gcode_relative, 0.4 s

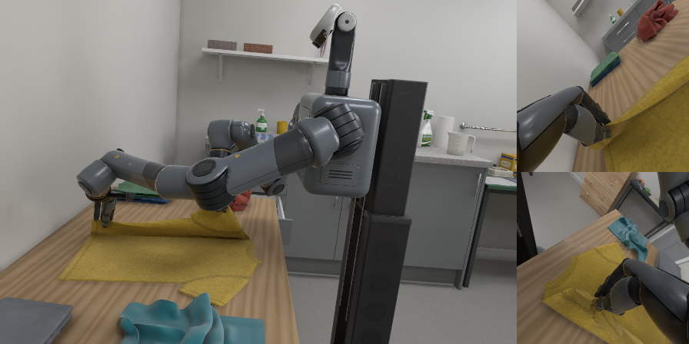R 334 -40 907, 2 -23 -97, -8 97 -23, 0, tips 15 39 124, 24 51 125, 6 51 125, -13 48 121. L 674 -44 835, 13 -21 -97, -13 97 -22, 0, tips 17 -36 124, 24 -52 126, 6 -51 126, -13 -47 121. Base. Camera 277 1073 1277, -3 -97 -22, -100 2 9

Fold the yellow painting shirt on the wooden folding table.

T1 G91 G1 X-3.5 Y42.8 Z-25.5 A-2.9 B-0.3 C-0.4 S0.0
T2 G91 G1 X-0.8 Y12.9 Z-6.7 A-2.6 B-0.2 C0.1 S0.0
